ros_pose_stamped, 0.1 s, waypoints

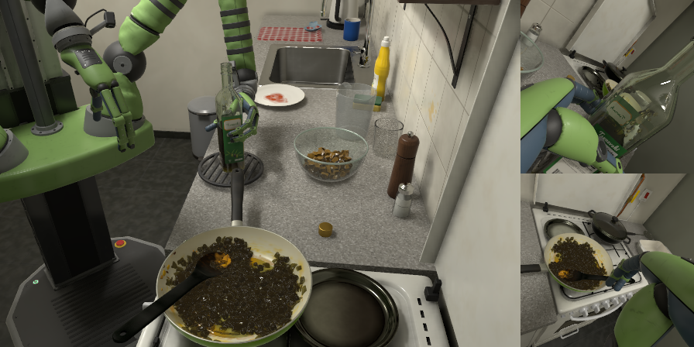R 521 12 279, 0 0 -100, 100 0 0, 118, tips 15 -28 141, 23 110 144, 6 110 144. L 423 322 131, 22 -94 -27, -97 -22 -1, 65, tips 14 -3 147, 23 -82 143, 7 -84 144. Camera 1277 -223 667, -66 51 -55, 62 78 0
right_pose: {position: {x: 0.5210, y: 0.0123, z: 0.2794}, orientation: {x: 0.707, y: 0.707, z: -0.001, w: 0.000}}
right_gripper: {position: 0.1181}
right_thumb: {thumb_x: 0.0151, thumb_y: -0.0277, thumb_z: 0.1408}
right_index: {index_x: 0.0232, index_y: 0.1102, index_z: 0.1438}
right_middle: {middle_x: 0.0062, middle_y: 0.1104, middle_z: 0.1438}
left_pose: {position: {x: 0.4226, y: 0.3216, z: 0.1314}, orientation: {x: 0.621, y: -0.501, z: 0.475, w: 0.371}}
left_gripper: {position: 0.0653}
left_thumb: {thumb_x: 0.0144, thumb_y: -0.0026, thumb_z: 0.1471}
left_index: {index_x: 0.0233, index_y: -0.0816, index_z: 0.1433}
left_middle: {middle_x: 0.0068, middle_y: -0.0841, middle_z: 0.1445}

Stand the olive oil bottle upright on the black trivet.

right_pose: {position: {x: 0.5209, y: 0.0127, z: 0.2801}, orientation: {x: 0.707, y: 0.708, z: -0.001, w: 0.000}}
left_pose: {position: {x: 0.4219, y: 0.3223, z: 0.1297}, orientation: {x: 0.623, y: -0.499, z: 0.474, w: 0.372}}
left_gripper: {position: 0.0497}
left_thumb: {thumb_x: 0.0144, thumb_y: -0.0316, thumb_z: 0.1491}
left_index: {index_x: 0.0215, index_y: -0.0604, index_z: 0.1392}
left_middle: {middle_x: 0.0062, middle_y: -0.0716, middle_z: 0.1413}
